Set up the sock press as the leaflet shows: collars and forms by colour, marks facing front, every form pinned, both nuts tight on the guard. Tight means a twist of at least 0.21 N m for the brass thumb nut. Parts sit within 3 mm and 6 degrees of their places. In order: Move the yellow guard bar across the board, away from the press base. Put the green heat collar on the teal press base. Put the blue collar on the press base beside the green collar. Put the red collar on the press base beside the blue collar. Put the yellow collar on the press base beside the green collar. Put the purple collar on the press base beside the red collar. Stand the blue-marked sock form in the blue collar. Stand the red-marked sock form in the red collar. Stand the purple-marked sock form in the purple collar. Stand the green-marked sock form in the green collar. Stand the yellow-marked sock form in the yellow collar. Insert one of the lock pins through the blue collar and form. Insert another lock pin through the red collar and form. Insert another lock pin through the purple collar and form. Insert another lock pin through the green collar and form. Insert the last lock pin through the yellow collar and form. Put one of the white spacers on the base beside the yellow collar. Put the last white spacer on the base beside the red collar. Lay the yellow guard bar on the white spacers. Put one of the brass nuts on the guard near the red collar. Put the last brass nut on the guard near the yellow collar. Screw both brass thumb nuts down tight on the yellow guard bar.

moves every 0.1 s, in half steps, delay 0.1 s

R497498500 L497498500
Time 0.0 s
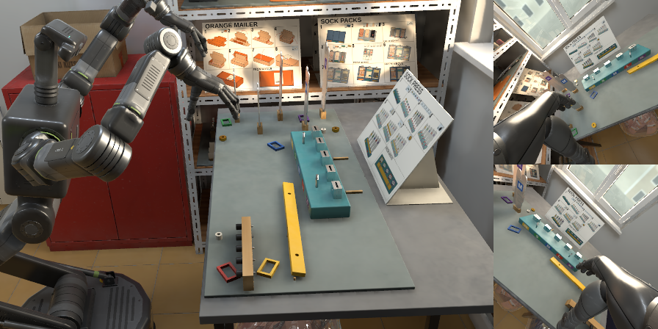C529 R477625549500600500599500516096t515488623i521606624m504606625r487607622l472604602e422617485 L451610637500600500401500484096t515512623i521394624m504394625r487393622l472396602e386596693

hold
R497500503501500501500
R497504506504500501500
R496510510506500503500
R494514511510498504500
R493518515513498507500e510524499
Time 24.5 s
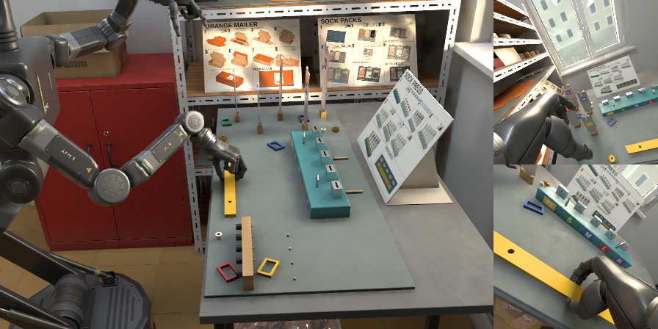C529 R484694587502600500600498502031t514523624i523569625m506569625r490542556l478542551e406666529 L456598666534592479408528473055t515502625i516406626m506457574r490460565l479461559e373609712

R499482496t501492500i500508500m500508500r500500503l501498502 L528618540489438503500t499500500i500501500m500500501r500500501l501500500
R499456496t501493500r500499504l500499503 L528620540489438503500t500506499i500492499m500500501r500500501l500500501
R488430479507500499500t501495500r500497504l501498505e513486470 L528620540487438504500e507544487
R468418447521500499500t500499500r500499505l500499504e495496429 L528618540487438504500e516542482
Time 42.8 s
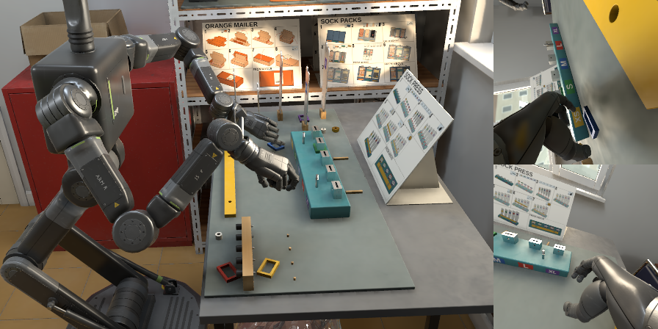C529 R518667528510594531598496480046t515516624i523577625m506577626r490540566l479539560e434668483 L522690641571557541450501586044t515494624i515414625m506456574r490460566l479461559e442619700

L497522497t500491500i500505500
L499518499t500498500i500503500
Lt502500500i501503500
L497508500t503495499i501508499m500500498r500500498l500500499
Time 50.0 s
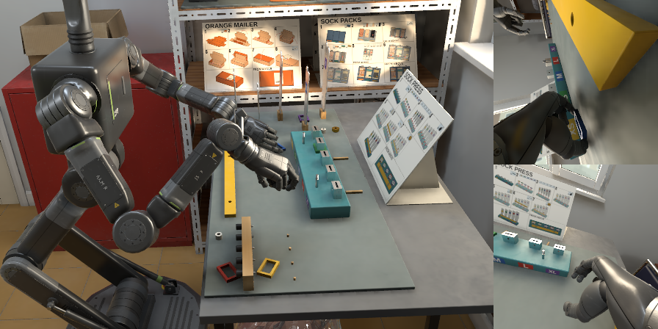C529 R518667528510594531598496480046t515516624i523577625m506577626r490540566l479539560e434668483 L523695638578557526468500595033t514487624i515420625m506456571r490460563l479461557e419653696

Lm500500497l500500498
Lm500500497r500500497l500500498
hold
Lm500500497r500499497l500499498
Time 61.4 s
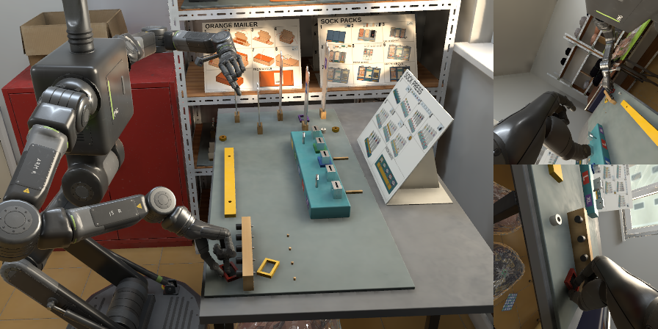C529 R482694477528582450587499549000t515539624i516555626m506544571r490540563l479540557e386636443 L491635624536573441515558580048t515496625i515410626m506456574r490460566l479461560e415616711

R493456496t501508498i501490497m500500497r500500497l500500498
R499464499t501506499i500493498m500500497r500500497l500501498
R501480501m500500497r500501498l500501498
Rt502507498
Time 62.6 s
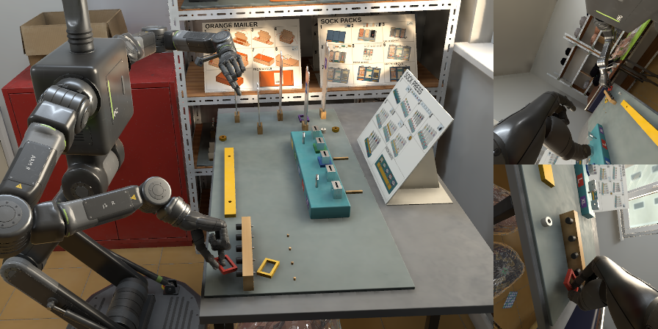C529 R481687476528582450587500549000t515538624i516555626m506545566r490542559l478541553e383635443 L491635624536573441515558580048t515496625i515410626m506456574r490460566l479461560e415616711

Re472586552
Re475586558
Re481586563
R503500500499500499500e486584569
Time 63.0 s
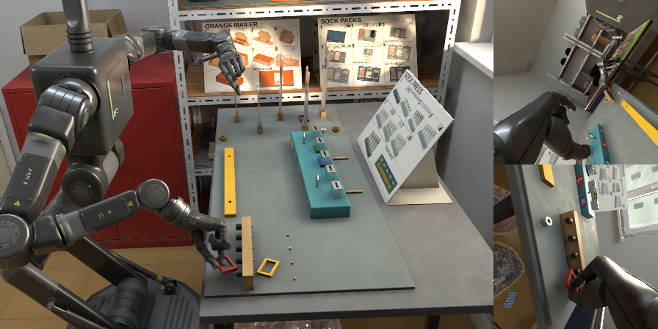C529 R480687476528582450587500549000t515538624i516555626m506545566r490542559l478541553e377651452 L491635624536573441515558580048t515496625i515410626m506456574r490460566l479461560e415616711

Re492578572
Re496556557
R500500500
hold
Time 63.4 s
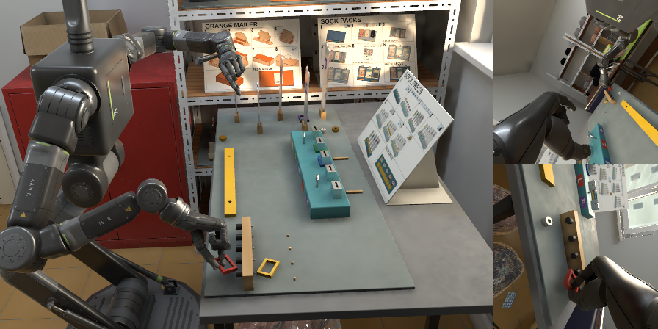C529 R480687476528582450587500549000t515538624i516555626m506545566r490542559l478541553e375665465 L491635624536573441515558580048t515496625i515410626m506456574r490460566l479461560e415616711

hold
R513474510494502503500 L483520486504506507500
R526450527491502506500 L464544471507514516500
R547440563490502504500m500499500l500500501 L443568455512522524500
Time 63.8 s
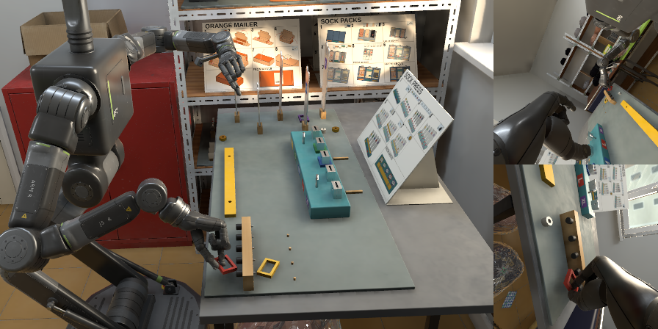C529 R481686476527582449587501548000t515538624i516555626m506545566r490542559l478541553e377666466 L490635623534573441515557581048t515496625i515410626m506456574r490460566l479461560e415616711

R562454596494500503500 L437580450514524528500
R569474620497498500500e638546564 L443572453511522526500
R570490630499496499500l501500500e626546584 L452556463508518520500
R566502634501494499500e606540595 L473530478505510511500
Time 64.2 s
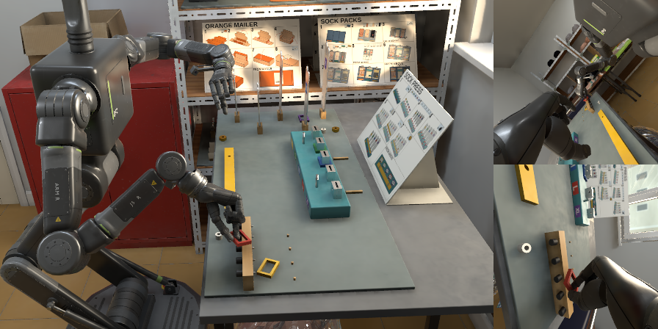C529 R491677491526579445588505548000t515538624i516555626m506544566r490542559l478541554e400671470 L478650614513582444518554582048t515496625i515410626m506456574r490460566l479461560e419622709

R562506635503494497500
R559510638503494497500 L499500499
R553514638503494497500
R550520638506494497500
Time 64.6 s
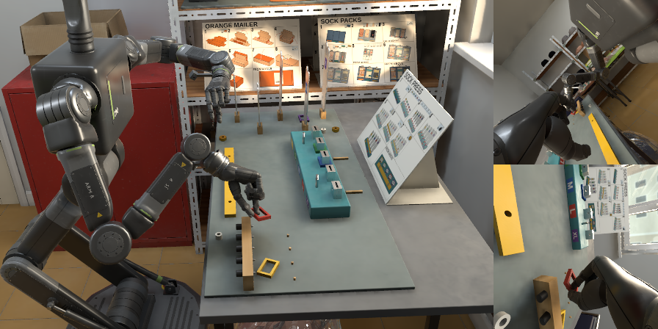C529 R503678517528580446586503551000t515538624i516555626m506544566r490542559l479541554e419678488 L474654612507584445519553583048t515496625i515410626m506456574r490460566l479461560e421625708

R545524632507494499500t502507498i501491497e554500581
R537532618510496499500t502509498i502490497m500500499r500500499l500500499e556486543
R528538592508496500500t502510497i502489496m500501498r500500498l500500498e545482518
R515548553t502511496i502488496r500501498l500501498e517492503
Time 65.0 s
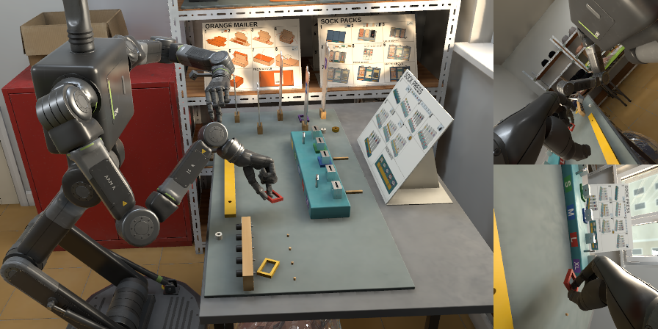C529 R511682540530581449585502553000t515538624i516554626m506544566r490542559l478541554e430678504 L474654612507583445519553583048t515496625i515410626m506456574r490460566l479461560e421625708

R505552520t502512495i502487495m500501498r500501498
R499546501i502486495m500500498l500501499
R499534496t502508498i502490497
R497518497t501506499i501493498m500499500l501500500
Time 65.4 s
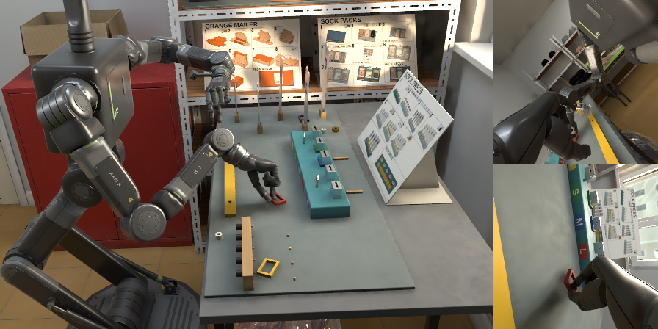C529 R514692550531582452584500554000t516538624i516554626m506545564r490543557l478542552e432677504 L474654612507583445519553583048t515496625i515410626m506456574r490460566l479461560e421625708

R499508496501500499500m500500502r500499501l501499501
Rt501507498m500500503r500499502l501499502
hold
Rt501508497i501492497
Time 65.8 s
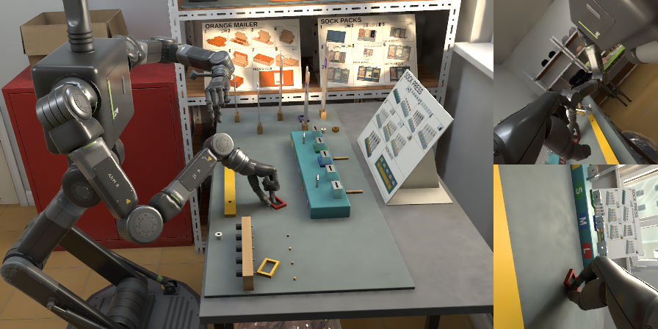C529 R514694550532582453584499554000t516538625i516554626m506545565r490542558l478541552e430678504 L474654612507583445519553583048t515496625i515410626m506456574r490460566l479461560e421625708

hold
Rt501509497
Rt502510497i502490497m500500499r500500499l500500499 L499498496
Rt502511497i502489497m500500498r500501498
Rt502512496i502488496l500501498
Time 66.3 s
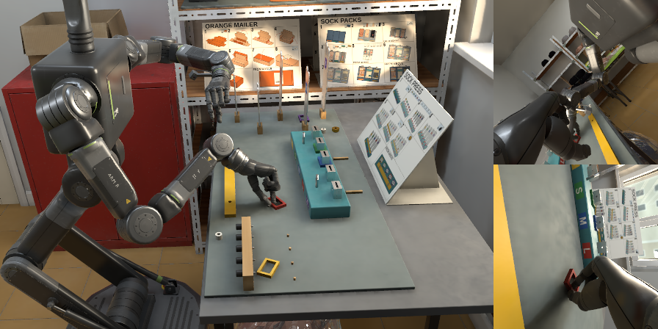C529 R514694550531582453584499554000t516538624i516554626m506545566r490542558l478541553e430678504 L474654612507583445519553583048t515496625i515410626m506456574r490460566l479461560e421625708

Rt502513496i502486495m500500498
L500498497
Rt502512496r500500499
Rt501506498i501493498
Rt500500499i500501500m500500501r500500501
Rt500499500r500500501
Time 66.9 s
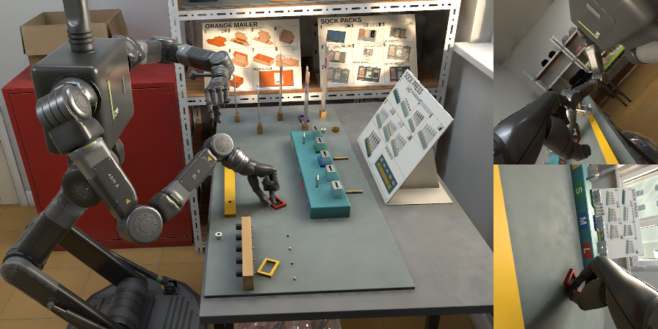C529 R514694550531582453584499554000t516538624i516555626m506545563r490543556l478542551e430678503 L474654612507583445519553583048t515496625i515410626m506456574r490460566l479461560e421625708

Rt500498500i500501500
Rt500498500i500502500
R501500499t500498500i499503500
Rt500492500i499511499m500500502r500498502l500498503
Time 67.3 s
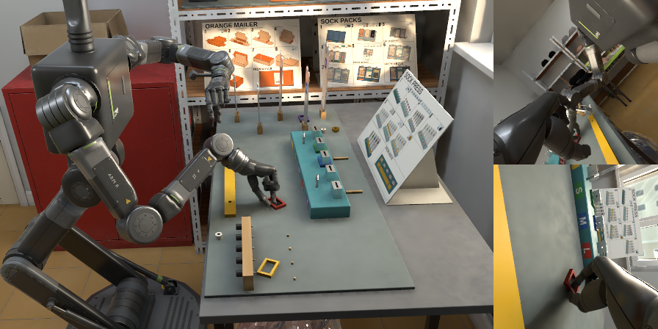C529 R514694550531582453584499554000t515535624i516556626m506545564r490543557l478542551e430678503 L474654612507583445519553583048t515496625i515410626m506456574r490460566l479461560e421625708

Rt500491500i499513498r500498504l500499503
R499490499t500491500i499513498m500498505r500499503l501498506
R499472499t500493500i499503500m500499504r500499506
R500458500t500498500i500498501l500500503
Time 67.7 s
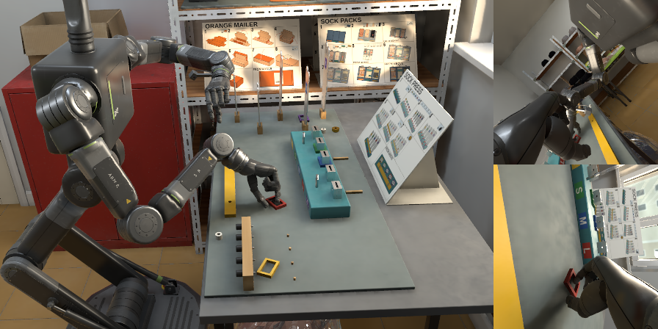C529 R514693550531582453584500554014t515527624i515568624m506543568r490541561l478540556e430678504 L474654612507583445519553583048t515496625i515410626m506456574r490460566l479461560e421625708

R501456499t500503500i500496501m500500502r500500504l500500502
R500468497m500500502r500500502
R500482497i500498500m500500502
Rm500500502l501500501
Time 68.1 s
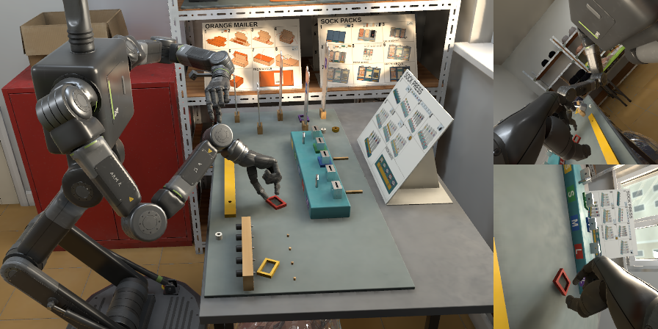C529 R514687550531582453584499554011t515528624i515566625m507543571r490540566l478540559e433677504 L474654612507583445519553583048t515496625i515410626m506456574r490460566l479461560e421625708

Rm500500502
Rm500500502
Rm500500502
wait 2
R497498497
hold
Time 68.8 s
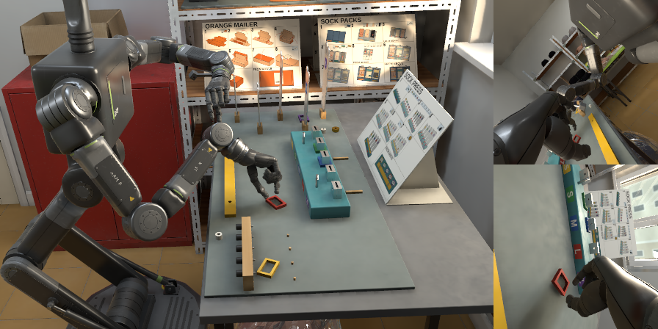C529 R514686550531582453584499554010t515529624i515565625m507543574r490540566l479540559e433676504 L474654612507583445519553583048t515496625i515410626m506456574r490460566l479461560e421625708

hold
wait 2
Rt500496501i500506501m499500504
Rt499484503i501518503m499504521
Rt500470501i503529501m497525542
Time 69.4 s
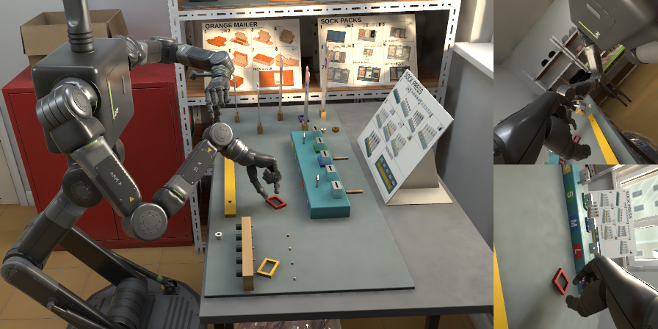C529 R514686550531582453584499554011t515528625i515566626m507543575r490540566l479540559e433676504 L474654612507583445519553583048t515496625i515410626m506456574r490460566l479461560e421625708

Rt500466498i507532498m499549545
Rt501475496i506523496m499558528
Rt500486497i506512497m503537508
Rm502519500
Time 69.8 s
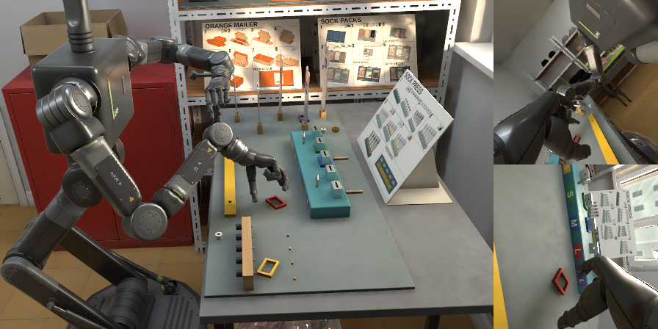C529 R514686550531582453584499554093t515491624i522603625m504596626r490540566l479540559e433676504 L474654612507583445519553583048t515496625i515410626m506456574r490460566l479461560e421625708

hold
hold
Ri500503499
R499498499501500501500t500507502i500499500m500498500
R501494499510500507500t500513502i500493500m500492500e513490487
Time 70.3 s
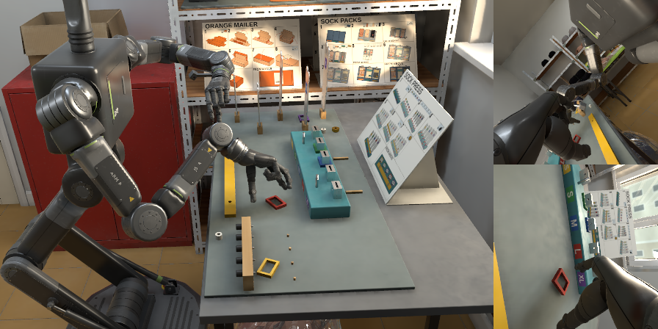C529 R514686550531582453584499554096t515488623i524603625m506606626r490540566l479540559e433676504 L474654612507583445519553583048t515496625i515410626m506456574r490460566l479461560e421625708

R506490497520500512500t500515501i500490500m500489500e523482478
R513484496532502519500t500511500i500492499m500489500e524480479
R516482496541502525500t500508499i500491499m500488500
R516478496548504529500t500504500i500496500m500495500
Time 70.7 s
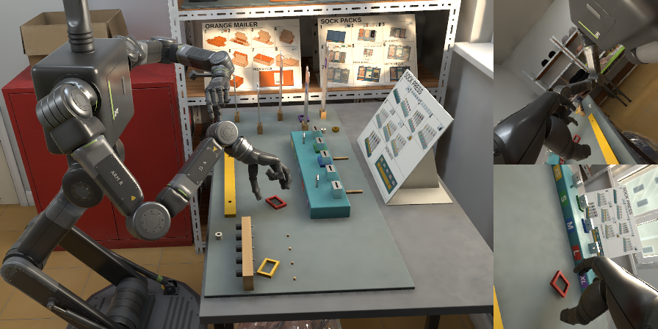C529 R515685550523591465584499554074t515504625i524592625m506594625r490540566l479540559e436674501 L474654612507583445519553583048t515496625i515410626m506456574r490460566l479461560e421625708

R516480496548504529500t500503500i500495500m500495500
R513488496545502526500t500504500i500499500m500499500
R513498496539502523500t500508500i500497500m500497500r500500498l500500499
R507522496525502515500t500499500i500499500m500499500r499500500l500499500
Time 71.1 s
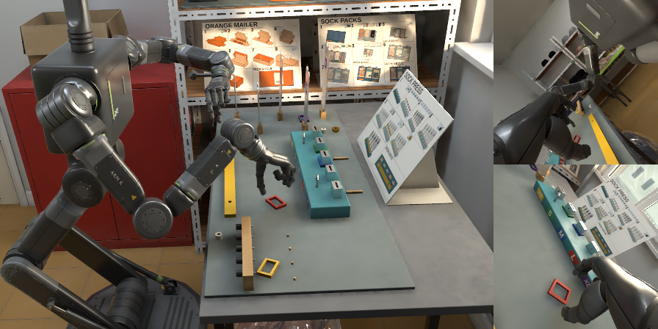C529 R517682550508599490586499552064t515508625i524587625m506588626r490540566l479540559e439672502 L474654612507583445519553583048t515496625i515410626m506456574r490460566l479461560e421625708

R503538497t500497500m500498500r500500501
R499534499t500496500r500500501
hold
hold
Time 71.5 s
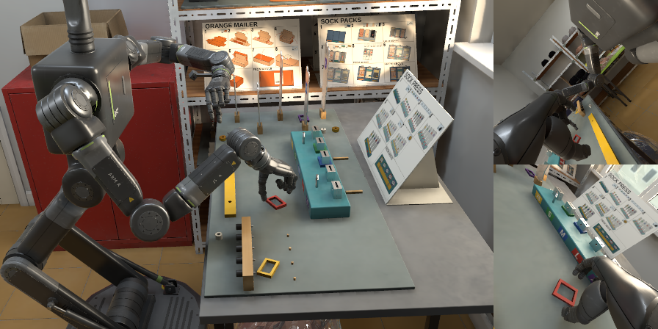C529 R518688551501600501586499551063t515508625i524586625m506586626r490540566l479539559e437674502 L474654612507583445519553583048t515496625i515410626m506456574r490460566l479461560e421625708

hold
R499510499500498500500t500505500i500494500m500494500
R499520499t500511500i500489500m500489500
R499528499500498500500t500511500i500488500m500488500
R500526500t500511500i500488500m500487500
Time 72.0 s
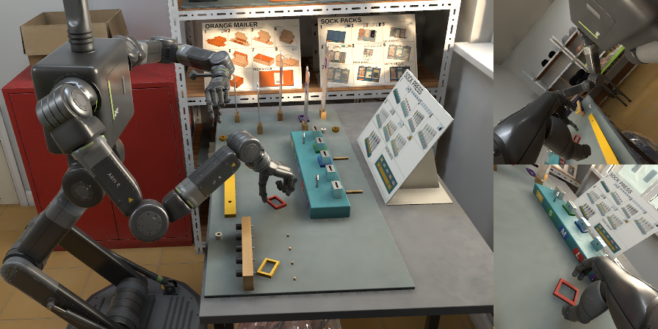C529 R518690551501600501586499552053t515512625i524580625m506581626r490540566l479539559e436674502 L474654612507583445519553583048t515496625i515410626m506456574r490460566l479461560e421625708

R499522499t500509500i500495500m500494500
R499516499t500503500i500495500m500495500
R499510499t500501499i500498499m500498499
Rt501508498i499495499m500494498r500501498l500501499
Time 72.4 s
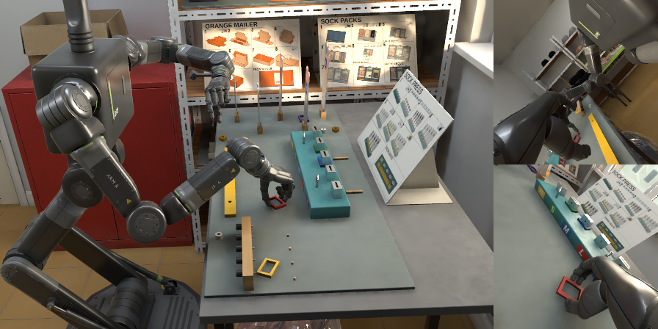C529 R518694551501600501585498552034t515521625i524571626m506570626r490540566l479539559e435675502 L474654612507583445519553583048t515496625i515410626m506456574r490460566l479461560e421625708

R499506499500498500500t501516496i499492498m500492497r500500497l501500497
Rt502519495i499491498m500491497r500500497l501500497
Rt502520495r500500497l501500497
Rt502519496r500500497l500500497
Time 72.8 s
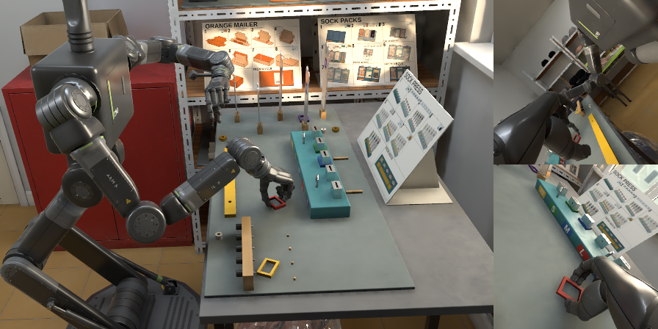C529 R518694551502600501585498553032t515522624i523569625m506569625r490540563l479539557e435675502 L474654612507583445519553583048t515496625i515410626m506456574r490460566l479461560e421625708

Rr500500497
Rr500500497l500500498
Rr500501497l500501498
hold
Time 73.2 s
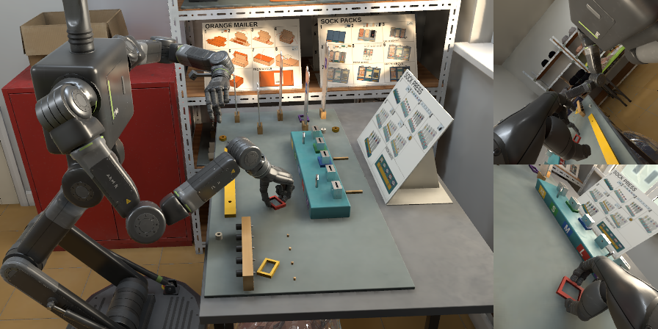C529 R518694551502600501585498553032t515522624i524569625m506569625r490540560l479539554e435675502 L474654612507583445519553583048t515496625i515410626m506456574r490460566l479461560e421625708

hold
R503474500500502500500r499501498l500501499
R510444504500504500500e531478495
R537410515503512500500e567452494
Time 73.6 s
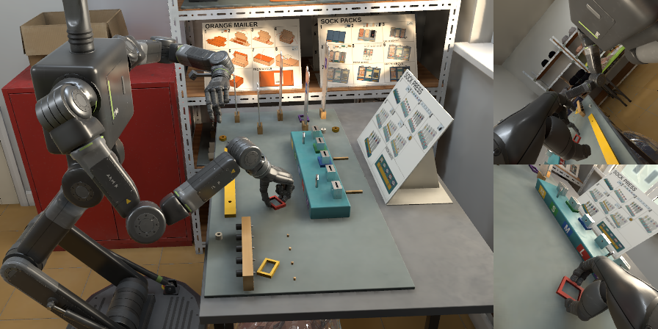C529 R518694551501600501585499552032t515522624i524569625m506569625r490541558l479540552e435675502 L474654612507583445519553583048t515496625i515410626m506456574r490460566l479461560e421625708

R565402526503522500500i499491498r500502499l500501499e591428498
R589404542504532501500e607406513
R602416554503540500500e606396534
R614434557500546500500e594400568
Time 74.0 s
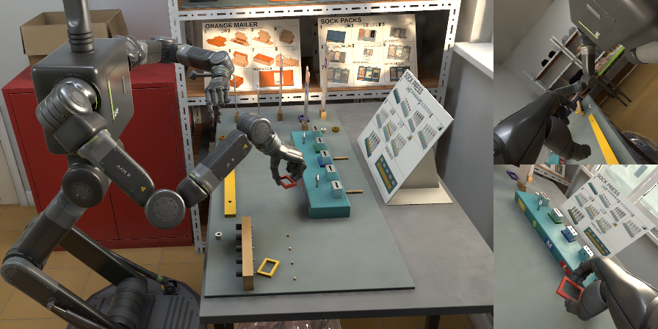C529 R528677556501600502591498541032t515522624i524569625m506569625r490543556l478542551e450663502 L474654612507583445519553583048t515496625i515410626m506456574r490460566l479461560e421625708

R621454555500546500500
R615480544499542499500
R603504531497534497500e546414581
R566530514497520497500e528440543
